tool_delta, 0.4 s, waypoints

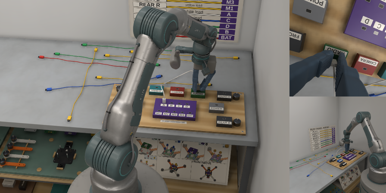R 179 1137 1375, -6 100 -3, -99 -6 9, 11. Base. Camera 1964, -2 65 76, 100 3 0

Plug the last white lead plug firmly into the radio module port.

R502500508499497500489 B500500500
